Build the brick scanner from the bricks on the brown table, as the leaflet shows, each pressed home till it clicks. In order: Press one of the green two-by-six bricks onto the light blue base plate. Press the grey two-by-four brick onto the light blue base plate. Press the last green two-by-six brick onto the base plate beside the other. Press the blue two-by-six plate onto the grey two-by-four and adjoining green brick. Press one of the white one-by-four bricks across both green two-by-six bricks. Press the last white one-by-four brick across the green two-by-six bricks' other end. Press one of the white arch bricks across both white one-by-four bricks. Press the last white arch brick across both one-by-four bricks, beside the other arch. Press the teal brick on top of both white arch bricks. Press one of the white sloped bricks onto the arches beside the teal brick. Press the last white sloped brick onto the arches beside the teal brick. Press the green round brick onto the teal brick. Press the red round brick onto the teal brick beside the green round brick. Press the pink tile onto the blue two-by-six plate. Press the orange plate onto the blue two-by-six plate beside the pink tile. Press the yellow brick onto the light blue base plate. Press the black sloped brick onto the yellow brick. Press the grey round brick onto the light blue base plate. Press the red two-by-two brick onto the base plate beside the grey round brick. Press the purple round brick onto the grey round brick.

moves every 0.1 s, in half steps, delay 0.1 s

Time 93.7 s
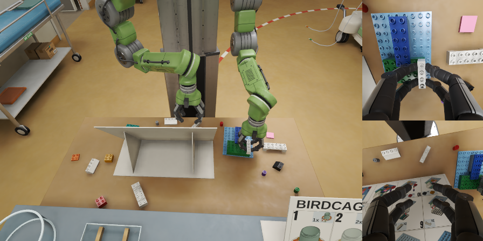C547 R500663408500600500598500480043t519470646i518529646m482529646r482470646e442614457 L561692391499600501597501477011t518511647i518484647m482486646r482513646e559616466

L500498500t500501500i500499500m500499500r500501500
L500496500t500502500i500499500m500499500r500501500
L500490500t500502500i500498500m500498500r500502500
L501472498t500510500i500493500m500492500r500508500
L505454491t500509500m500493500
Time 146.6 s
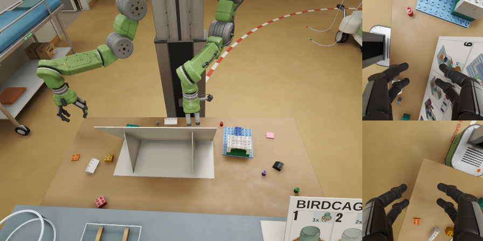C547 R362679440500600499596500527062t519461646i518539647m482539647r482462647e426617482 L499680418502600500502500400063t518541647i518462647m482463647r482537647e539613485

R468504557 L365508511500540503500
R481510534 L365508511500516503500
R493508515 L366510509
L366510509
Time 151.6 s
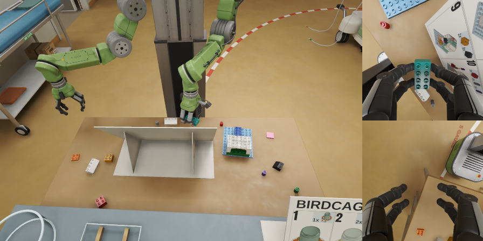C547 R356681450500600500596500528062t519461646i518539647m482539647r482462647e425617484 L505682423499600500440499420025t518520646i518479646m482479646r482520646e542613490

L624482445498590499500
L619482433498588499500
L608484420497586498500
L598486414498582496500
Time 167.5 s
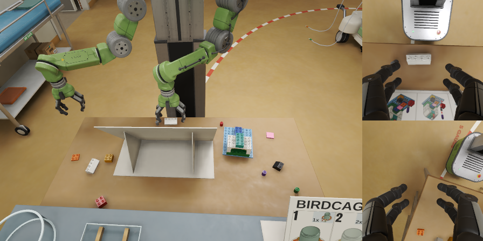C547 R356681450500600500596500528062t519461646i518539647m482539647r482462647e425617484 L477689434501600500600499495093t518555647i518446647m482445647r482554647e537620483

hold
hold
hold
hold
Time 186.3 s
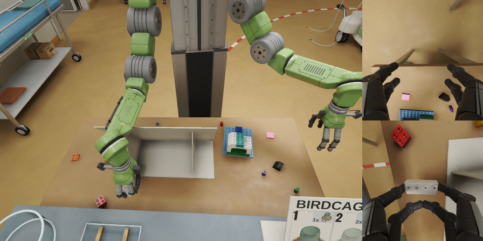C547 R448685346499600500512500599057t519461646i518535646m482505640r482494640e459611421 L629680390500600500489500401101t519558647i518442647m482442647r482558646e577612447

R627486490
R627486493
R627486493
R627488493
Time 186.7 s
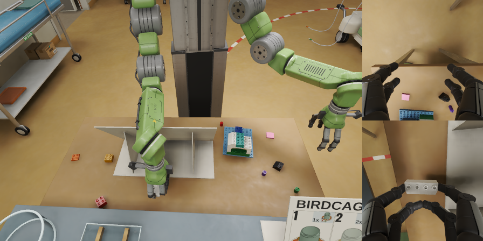C547 R475683344499600500513500599057t519461646i518535646m482505640r482494640e468611421 L629680390500600500489500401101t519558647i518442647m482442647r482558646e577612447

R629486491
R629488491
R626486492
R625486493
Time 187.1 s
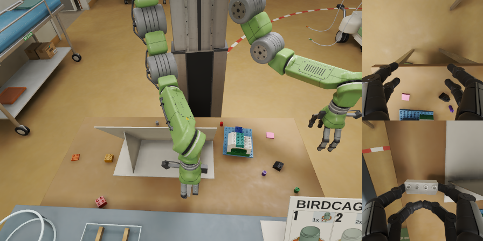C547 R502680342499600500513500599057t519461646i518535646m482505640r482494640e479608416 L629680390500600500489500401101t519558647i518442647m482442647r482558646e577612447

R627486500
R627486510
R623484528
R618482544
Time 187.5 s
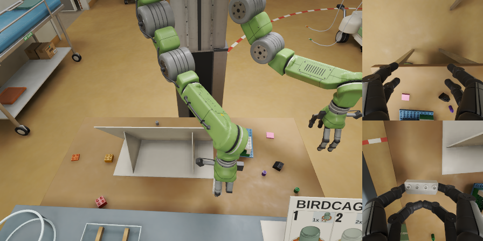C547 R529678342499600500513500599057t519461646i518535646m482505640r482494640e492601410 L629680389500600500489500401101t519558647i518442647m482442647r482558646e577612447

R605484567
R590484586
R568484604
R553486615
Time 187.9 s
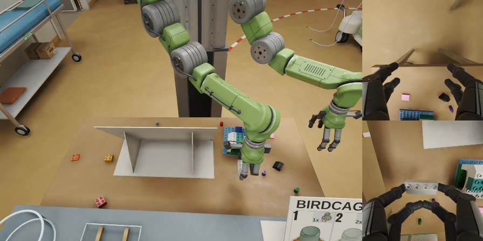C547 R551675357499600499513501599057t519461646i518535646m482505640r482494640e502600415 L629680390499600500489500401101t519558647i518442647m482442647r482558646e577612447

R540488620
R536490617
R531496603
R524504582
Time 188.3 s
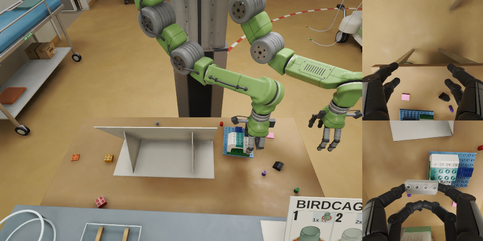C547 R559672381500600499513501599057t519462646i518535646m482505640r482494640e500607430 L629680390500600500489500401101t519558647i518442647m482442647r482558646e577612447

R517514554
R507520531
R502514514
hold
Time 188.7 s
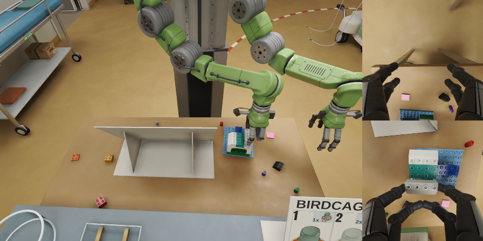C547 R563676391500600499513501599057t519462646i518535646m482505640r482494640e500610436 L629680390499600500489500401101t519558647i518442647m482442647r482558646e577612447

hold
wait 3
R497500500
hold
R496498502
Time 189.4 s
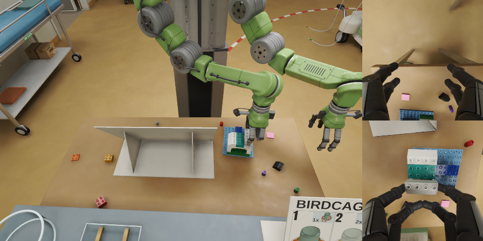C547 R563676391500600500513500599057t519462646i518535646m482505640r482494640e500610436 L629680390499600500489500401101t519558647i518442647m482442647r482558646e577612447

hold
hold
hold
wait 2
R502502501
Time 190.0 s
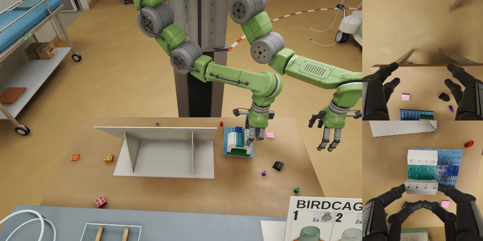C547 R562676391500600500513500599057t519462646i518535646m482505640r482494640e499610436 L629680390499600500489500401101t519558647i518442647m482442647r482558646e577612447

R504506501
R502510501
R499514502
R499516502
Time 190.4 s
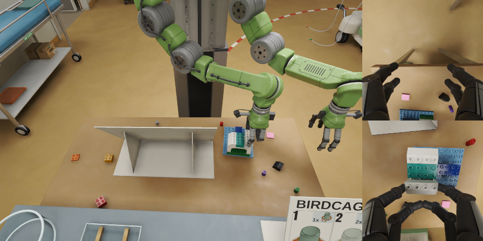C547 R563678391500600500512500599057t519462646i518535646m482505640r482494640e500610436 L629680390499600500489500401101t519558647i518442647m482442647r482558646e577612447

R499516502
R496512502
R496508502
R496506502
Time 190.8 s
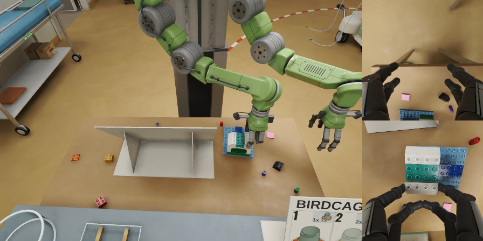C547 R563681391500600500513500599057t519462646i518535646m482505640r482494640e500610436 L629680390499600500489500401101t519558647i518442647m482442647r482558646e577612447

R496504502
R496502502
R498502503
R498502503
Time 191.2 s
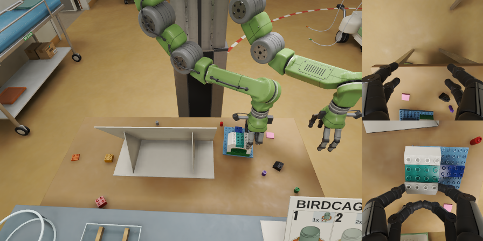C547 R563682391500600500513500599057t519461646i518535646m482505640r482494640e500610436 L629680390499600500489500401101t519558647i518442647m482442647r482558646e577612447

R496502505
R496502502
R497502500
hold
R499502502
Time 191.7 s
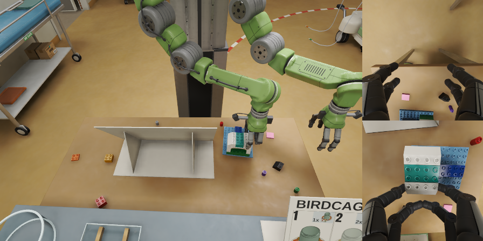C547 R562682391500600500513500599057t519462646i518535646m482505640r482494640e500611436 L629680390500600500489500401101t519558647i518442647m482442647r482558646e577612447

R499504502
hold
R499506502
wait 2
R496510502
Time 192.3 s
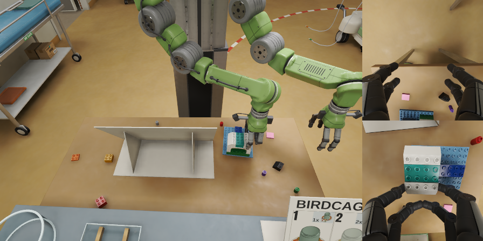C547 R563682391500600500513500599057t519462646i518535646m482505640r482494640e500610436 L629680390500600500489500401101t519558647i518442647m482442647r482558646e577612447

R496516502
R498522503
R498528503
R496528502
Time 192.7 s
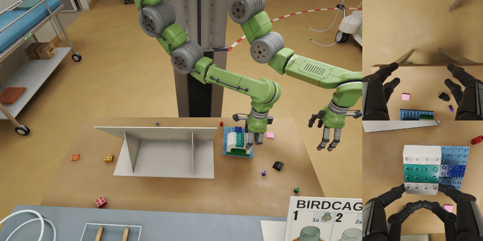C547 R563683391499600499513501599057t519461646i518534646m482505640r482494640e501610436 L629680390500600500489499401101t519558647i518442647m482442647r482558646e577612447

R496520502
R495510503
R495500503
R495498503
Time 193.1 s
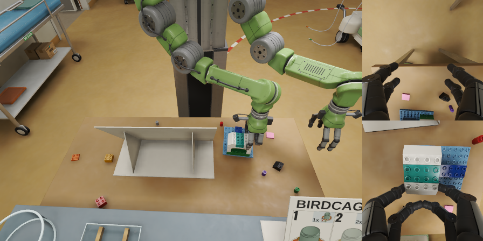C547 R563683391499600499513501599057t519462646i518534646m482505640r482494640e501610435 L629680390500600500489500401101t519558647i518442647m482442647r482558646e577612447

hold
hold
hold
hold
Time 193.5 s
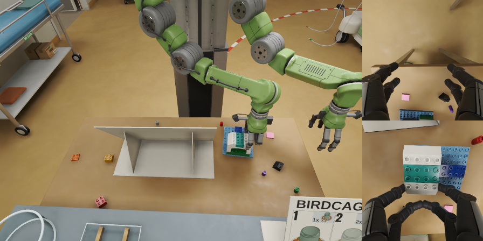C547 R562683391500600499513501599057t519462646i518535646m482505640r482494640e500611436 L629680390499600500489500401101t519558647i518442647m482442647r482558646e577612447

hold
Rt500526494i500464488m500488494r500512494 Lt500499500m500501500r500498500
R500498500t500512499i500483497m500495498r500505498 Lt500494500i500506500m500506500r500493500
Rt500499500i500500501m500500501r500500501 Lt500488500i500511500m500512500r500487500
Rt500499500i500501500m500501500r500499500 Li500511500m500512500r500487500
Rt500499500i500501500m500501500r500499500 Lt500493500i500511500m500512500r500487500
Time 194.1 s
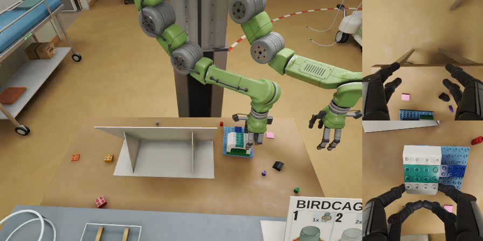C547 R562683391500600500513500599059t519460646i518536646m482506641r482493641e500611436 L629680390499600500489500401089t519552647i518447647m482448647r482551646e577612447

Rt500499499i500501499m500502499r500498499 Lt500496500i500511500m500512500r500488500
Rt500497500i500503500m500503500r500497500 Lt500496500i500511500m500512500r500488500
Rt500490500i500509500m500519504r500481504 L496498499t500494500i500512500m500510500r500495500
Rt500486501i500514501m500533506r500467506 L485500486t500492500i500505500m500505500r500495500
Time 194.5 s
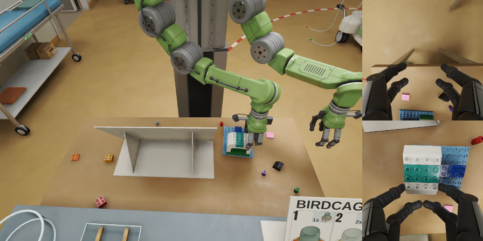C547 R563683391500600500513500599064t519458646i518538646m482508641r482491640e500611436 L629680390499600500489500401067t519544647i518461647m482463647r482536646e577612447

R498496503t500485500i500517500m500538505r500462505 L472502471t500489500i500505500m500503500
R496494502t500487500i500516500m500533502r500468502 L457506454500502500500t500495499i500509498m500509498r500490498
R497490500t500491500i500509500 L447508441500504500500t500499500i500503500m500502500r500499500
R499474502t500496500i500503499m500510499r500490499 L435508427500506500500t500498500i500502500m500502500r500499500
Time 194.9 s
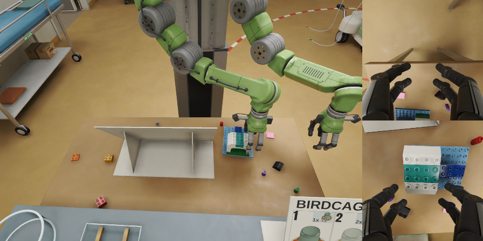C547 R562683391500600500512500599100t519440647i518556647m482547647r482452647e500611436 L624681384500600500489500401048t519533646i518469647m482470646r482530646e577612445

R493456505t500502500i500499499 L429510419500508500500t500489499i500512498m500511498r500489498
R473446522t500504500i500498500 L424510412498508499500t500499500i500498500m500498500r500502500
R449450539t500505500i500499500m500501500r500499500 L422510414497506500500t500501501
R425470561 L424510415497506500500t500503501
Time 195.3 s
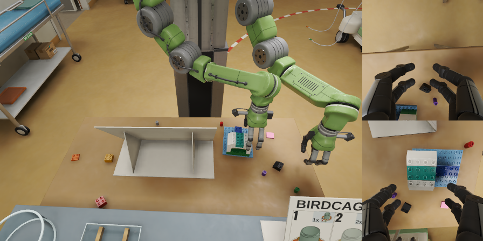C547 R560675393500600499513501599103t519439647i518558646m482557647r482443646e497611438 L610683367500600501484501401035t519528646i518477646m482477645r482523645e577611436

R408492573 L429510422497506500500
R396508578 L440512433
R395512576 L452514447499504502500
R393516572 L469516465
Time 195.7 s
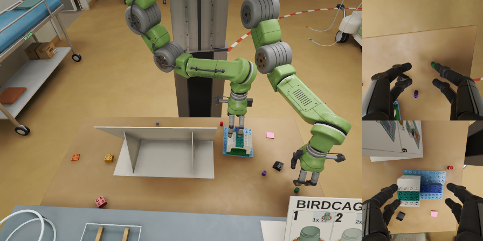C547 R543672406501600499513501599100t519442647i518558646m482558647r482442646e480617451 L596686350500600500480500402046t519531647i518469646m482470646r482530646e575609423

R390516566 L480516480
R387516551
R389514535 L498500499
R401514516502502501500
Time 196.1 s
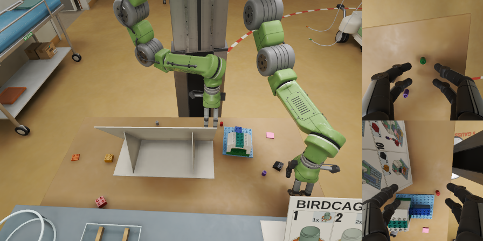C547 R520674418501600499513501599100t519442647i518558646m482558647r482442646e459617465 L591689345500600500479500402046t519531647i518469646m482470646r482531646e575607417

R419516506 L499500502
R446520498
R470522499
R488514499
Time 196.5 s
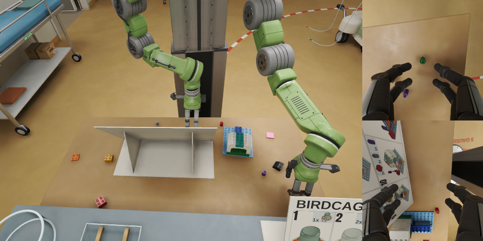C547 R503678420501600500513500599100t519442647i518558646m482558647r482442646e451615477 L591689345500600500479500402046t519531647i518469646m482470646r482531646e575607417

R496504502
hold
hold
hold
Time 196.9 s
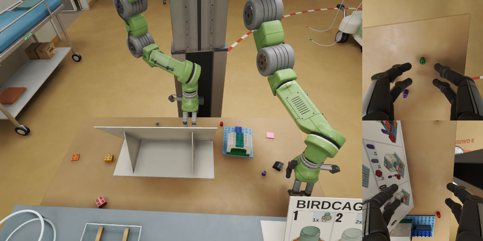C547 R502680420500600500513500599100t519442647i518558646m482558647r482442646e450615478 L591689345500600500479500402046t519531647i518469646m482470646r482531646e575607417

hold
hold
R502500501
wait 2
R499500502
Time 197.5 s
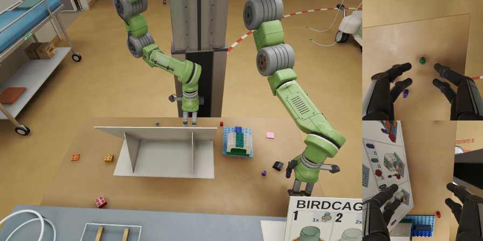C547 R502680420500600500513500599100t519442647i518558646m482558647r482442646e450615477 L591689345500600500479500402046t519531647i518469646m482470646r482531646e575607417

hold
L500502503t500497499i500503500m500502500r500498500
L500518503t500494499i500505500m500504500r500496500
L500536503t500495500m500504500r500496501
L500538503t500496500i500505500m500504500r500496500
L500530500498498499500t500496500i500505500m500504500r500496500
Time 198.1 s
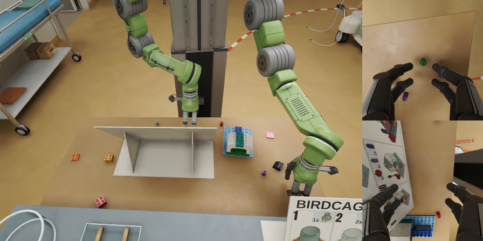C547 R502680420500600500513500599100t519442647i518558646m482558647r482442646e450615477 L592693345500600500479500402037t519526646i518473646m482473646r482528646e575607416

L500514500t500496500i500505500m500504500r500495500
Lt500496500i500505500m500504500
L499498502t500496500i500505500m500504500r500496500
Lt500496500i500505500m500504500r500495500
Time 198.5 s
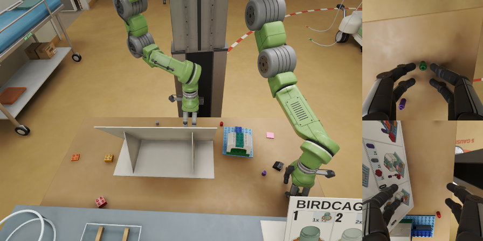C547 R502680420500600500513500599100t519442647i518558646m482558647r482442646e450615477 L592697345500600500479500402026t519521646i518479646m482477646r482523646e575607415

Lt500496500i500505500m500504500
Lt500496500i500505500m500504500r500496500
Lt500496500i500505500m500504500r500495500
Lt500496500i500505500m500504500
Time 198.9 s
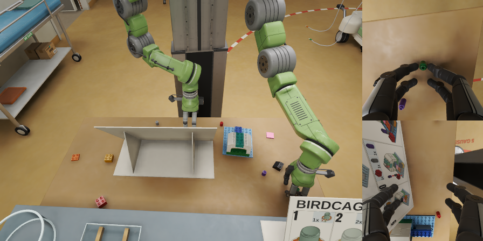C547 R502680420500600500513500599100t519442647i518558646m482558647r482442646e450615477 L592698345500600500479500402015t519516646i518485646m482482646r482518646e575607415

Lt500501500i500500499m500504500r500495500
Li500500499m500504500r500495500
Lm500504500r500495500
Lm500504500r500495500
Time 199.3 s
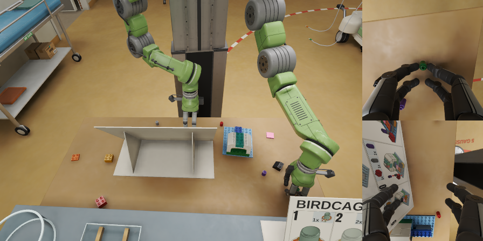C547 R502680420500600500513500599100t519442647i518558646m482558647r482442646e450615477 L592698345500600500479500402015t519516647i518485646m482487646r482512646e575607415

Li500499500m500504500r500495500
Lm500504500r500495500
Lm500504500r500496500
Lm500504500
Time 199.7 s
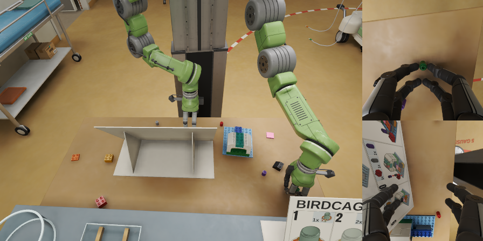C547 R502680420500600500513500599100t519442647i518558646m482558647r482442646e450615477 L592698345500600500479500402016t519516646i518485646m482491646r482507647e575607415

Lt500497499i500504499m500504498r500496498
Lt500492497i500512496m500511495r500488494
Lt500496501i500504501m500503500r500498500
Lt500497499i500504498m500507497r500493497
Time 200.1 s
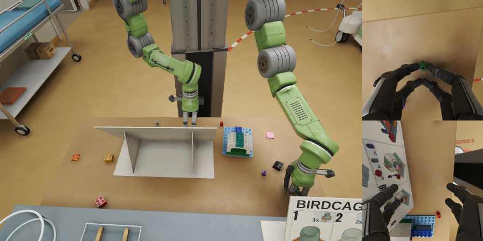C547 R502680420500600500513500599100t519442647i518558646m482558647r482442646e450615477 L592698345500600500479500402012t519515646i518487646m482493646r482505646e575607415

Lt500492497i500512495m500514494r500486493
Lt500488493i500519490m500520489r500479488
L499494502i500518492
L496478505t500487495i500518492m500520490r500479489
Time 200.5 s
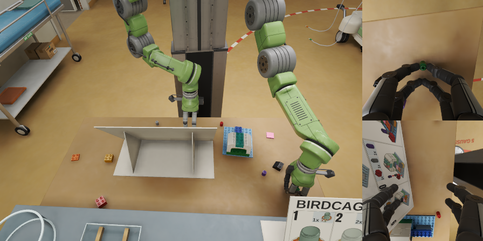C547 R502680420500600500513500599100t519442647i518558646m482558647r482442646e450615477 L592698345500600500479500402011t519514646i518487646m482494646r482505646e575607415

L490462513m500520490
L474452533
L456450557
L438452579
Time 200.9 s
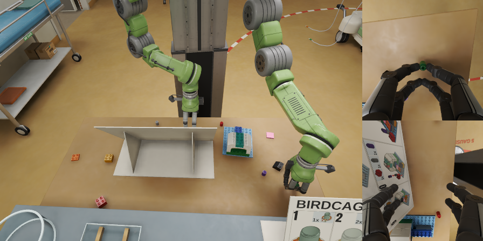C547 R502680420500600500513500599100t519442647i518558646m482558647r482442646e450615477 L589691347500600499479499402010t519513646i518487646m482494646r482504646e573609421

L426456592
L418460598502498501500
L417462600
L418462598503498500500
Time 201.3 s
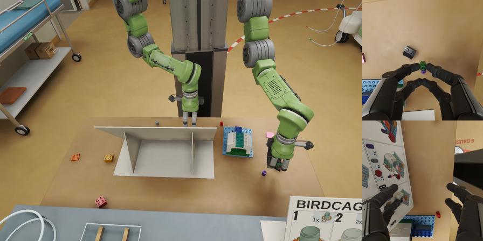C547 R502680420500600500513500599100t519442647i518558646m482558647r482442646e451615477 L575682365500600499480499402010t519513646i518487646m482494646r482504646e567614442

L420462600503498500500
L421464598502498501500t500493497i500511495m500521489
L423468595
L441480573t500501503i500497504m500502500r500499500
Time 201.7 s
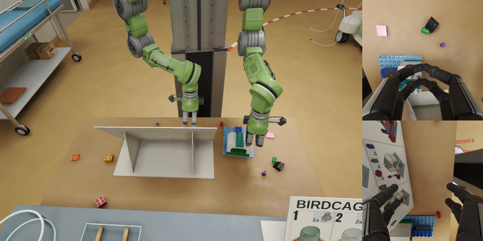C547 R502680420500600500513500599100t519442647i518558646m482558647r482442646e451615477 L558674385501600499481499402000t519507644i518496642m482494646r482504646e565613462

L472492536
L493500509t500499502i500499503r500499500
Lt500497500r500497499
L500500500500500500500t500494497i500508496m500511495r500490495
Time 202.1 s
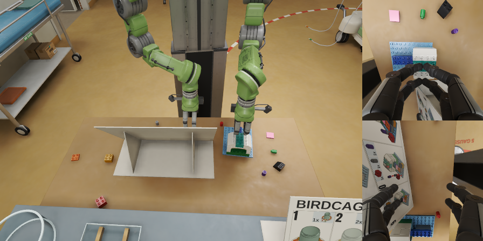C547 R502680420500600500513500599100t519442647i518558646m482558647r482442646e451615477 L550671394501600499481499402000t519508647i518493646m482493647r482506648e567612469

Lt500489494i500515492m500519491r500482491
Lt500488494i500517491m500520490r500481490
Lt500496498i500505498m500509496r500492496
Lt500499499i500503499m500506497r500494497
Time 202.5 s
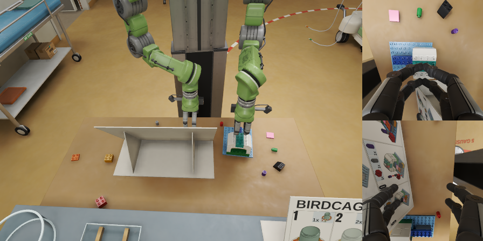C547 R502680420500600500513500599100t519442647i518558646m482558647r482442646e451615477 L550671394501600499481499402000t519505646i518495646m482495647r482505647e567612470

Li500503499m500505497r500495497
hold
L505498497t500499499i500501499m500504498r500496498
L514494488t500508501i500492501m500494500r500506500
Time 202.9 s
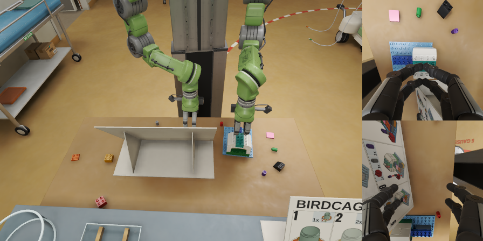C547 R502680420500600500513500599100t519442647i518558646m482558647r482442646e451615477 L550671394501600499481499402000t519507646i518494646m482494646r482506647e567612470

L528498477t500518501i500480501m500480501r500520500
L544510460t500523500i500476501m500475500r500525500
L560528456500502500500t500516500m500480500
L578540459
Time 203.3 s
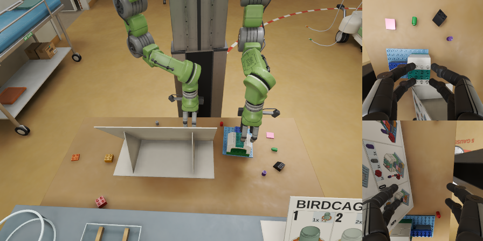C547 R502680420500600500513500599100t519442647i518558646m482558647r482442646e451615477 L557672388500600499481499402037t519527647i518474647m482475647r482526647e566613466

L588548478500502500500m500496500
L590546505500502500500m500499500r500501500
L585544528
L569538536
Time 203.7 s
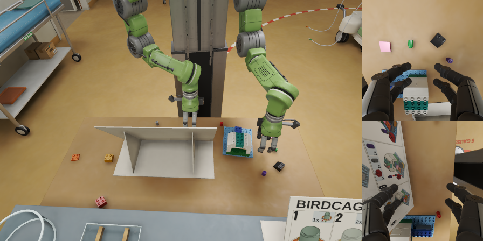C547 R502680420500600500513500599100t519442647i518558646m482558647r482442646e451615477 L575682385499600500480500402047t519531647i518469647m482468647r482532647e565614461

L549532531500502497500m500501500r500499500
L530528521i500501500
L515522510
L505512504
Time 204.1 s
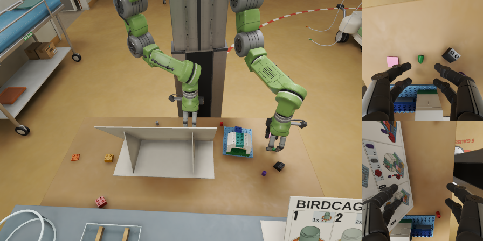C547 R502680420500600500513500599100t519442647i518558646m482558647r482442646e451615477 L585688390500600500479500402047t519531647i518469647m482469647r482531647e564615464

L502504501500500500500
hold
hold
L499498502
hold
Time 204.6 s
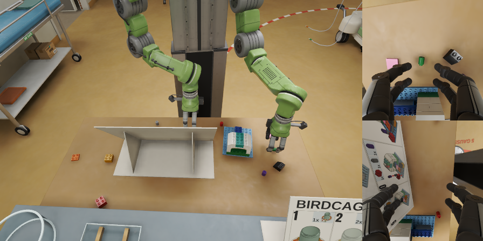C547 R502680420500600500513500599100t519442647i518558646m482558647r482442646e451615477 L585690391500600500479500402046t519531647i518469647m482469647r482531647e564616464

L499498502500494500500
L500498500500480500500
L502498501500464500500
L502496501500448500500
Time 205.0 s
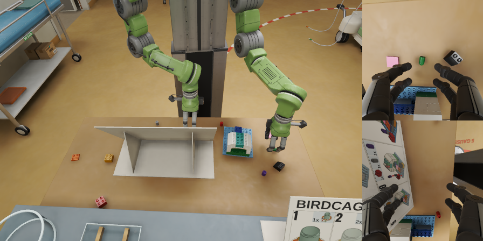C547 R502680420500600500513500599100t519442647i518558646m482558647r482442646e451615477 L585689391500600500488500401046t519531647i518469647m482469647r482531647e564616464

L500496503500436500500
L499498502500426500500
L499498502500418500500
L499496502500414500500
